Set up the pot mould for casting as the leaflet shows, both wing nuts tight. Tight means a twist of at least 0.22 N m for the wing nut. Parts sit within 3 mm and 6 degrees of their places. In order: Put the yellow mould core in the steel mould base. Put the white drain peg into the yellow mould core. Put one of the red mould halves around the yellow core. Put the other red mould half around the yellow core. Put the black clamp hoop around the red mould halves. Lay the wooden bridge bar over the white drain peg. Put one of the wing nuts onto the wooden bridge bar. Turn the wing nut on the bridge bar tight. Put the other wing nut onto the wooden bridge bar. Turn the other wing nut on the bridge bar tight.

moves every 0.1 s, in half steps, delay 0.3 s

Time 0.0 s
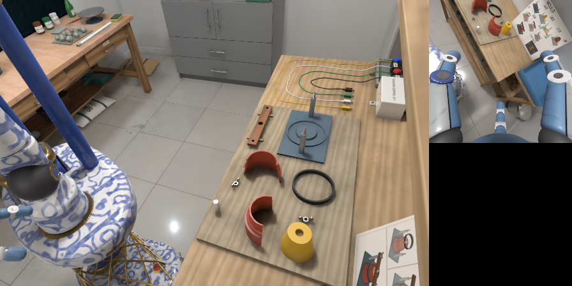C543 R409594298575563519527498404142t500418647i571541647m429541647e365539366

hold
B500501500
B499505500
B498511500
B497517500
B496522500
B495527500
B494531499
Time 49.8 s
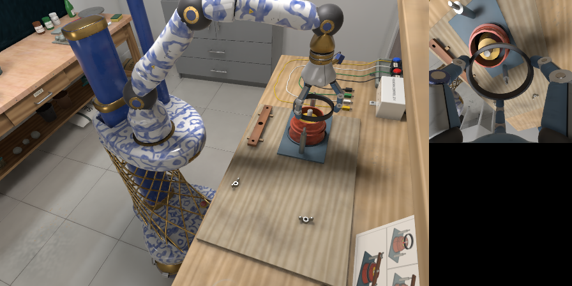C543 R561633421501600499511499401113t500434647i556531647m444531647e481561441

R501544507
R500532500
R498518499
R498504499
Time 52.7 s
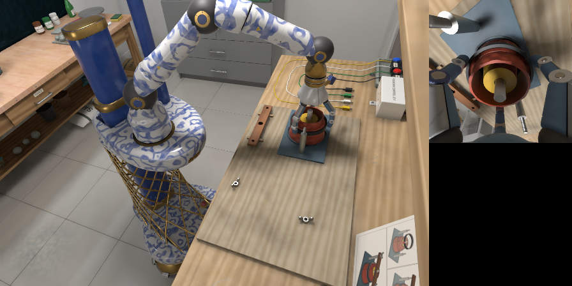C543 R562657431501600500512500401116t500433647i557531647m443532647e486566445

Rt500495500
Rt500497499i504504499m496503499
R500498500m499502499
R500484500
R500466500t500503500i499500500m501500500
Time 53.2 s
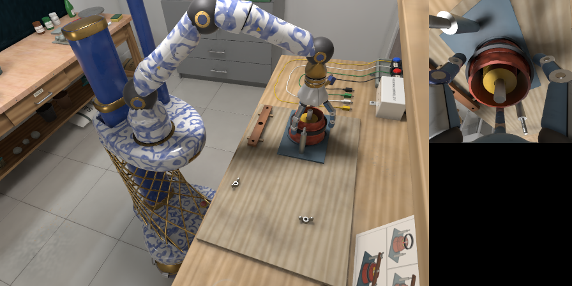C543 R562657431501600501512500401129t500426647i562535647m437535647e486566445

R498444499500494500500i498499501m502499501
R495428502500484500500t500509501i490494502m511494502
R474430510500468500500t500503500i498498500m503498500
R446444522499456502500t500503500i497498499m503498499
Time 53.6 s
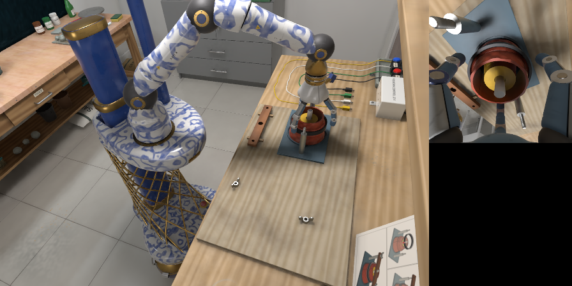C543 R562654431501600501512500401131t500426646i564537647m436537646e486565445

R425470531499448502500t500506500i495497499m502499499
R415492537499442502500t500508500i492495500m504498500
R411512539499440502500t500509500i490495500m508496500
R414522539499440502500t500507500i496498500m510494500
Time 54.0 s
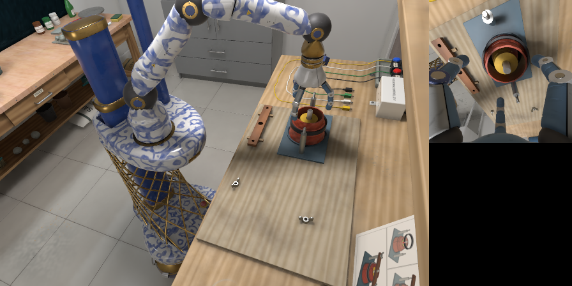C543 R557640433501600500533500405119t500432647i559534647m442533647e478558445

R419534537501442503500t500506500i494497500m510494500
R424546533501446503500t500505500i496497500m509495500
R443560523499456502500t500506500i491495500m509495500
R467568514499468502500t500507500i491495500m504498500
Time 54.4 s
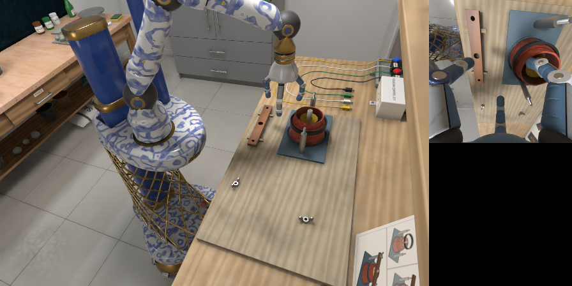C543 R539642441501600500569499428099t500442647i549529647m449529647e463548447

R487560507502480501500t500507500i496498500m504497500
R496544503502488501500t500504500i496498500m503498500
R498526499500492500500t500504500
R500510500t500506499i491495499m508496499
